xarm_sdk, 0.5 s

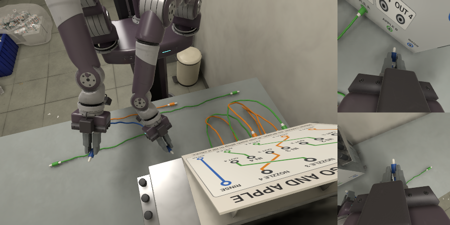R 549 -266 1102, 56 -32 -76, -32 -93 15, 15. L 554 -34 953, 57 23 -79, 45 -89 6, 14. Base. Camera 780 -62 1625, -48 9 -87, 25 97 -4
right.set_servo_cartesian([549.3, -266.2, 1101.5, 168.6, -39.0, -11.6])
right.set_gripper_position(131)
left.set_servo_cartesian([554.2, -34.5, 953.3, 175.4, -37.3, 29.4])
left.set_gripper_position(131)
base.move(0.0, 0.0, 0.0)

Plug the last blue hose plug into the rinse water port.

right.set_servo_cartesian([542.4, -234.0, 1141.7, 163.0, -34.6, 8.5])
right.set_gripper_position(0)
left.set_servo_cartesian([556.0, -61.2, 943.8, 179.1, -36.0, 9.2])
left.set_gripper_position(0)
base.move(0.0, 0.1, 0.0)
